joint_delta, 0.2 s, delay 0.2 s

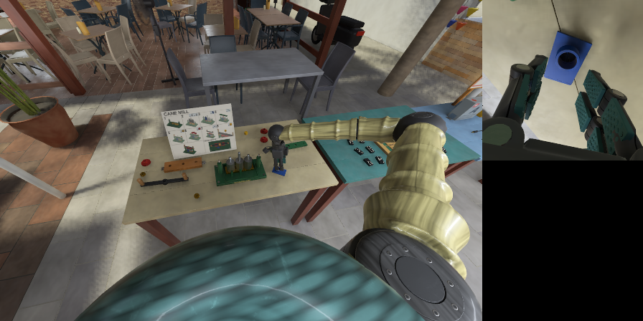R joints 83 62 70 106 77 80 -5, 628 -419 70, -16 -20 -97, 79 -62 0, 47. Torso joints 799. Base. Head -17 51. Camera 123 -23 842, 60 -18 -78, -29 -96 0

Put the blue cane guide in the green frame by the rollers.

R476495492483487474525497 B500500500
